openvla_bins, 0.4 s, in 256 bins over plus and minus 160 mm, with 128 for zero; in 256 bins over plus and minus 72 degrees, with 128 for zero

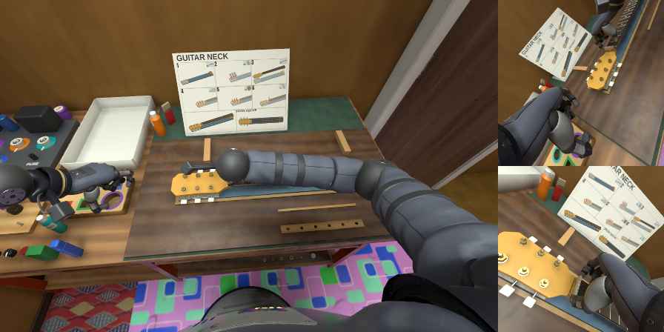R -59 30 670, -1 59 81, -8 -81 59, 24, tips 15 19 124, 15 71 126, 6 45 62, -10 43 56, -22 42 51. L -339 79 556, 0 58 81, -51 70 -50, 37, tips 15 -11 112, 15 -82 113, 7 -43 74, -10 -40 66, -22 -39 59. Base. Head -9 54. Camera 1491, 0 -59 -81

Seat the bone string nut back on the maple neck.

129 129 129 128 128 128 24 128 128 128 128 128 128 128 128 128 128 128 128 128 128 128 128 128 128 128 128 128 97 128 128 128 128 128 128 128 128 128 128 128 128 128 128 128 128 128 128 128 128
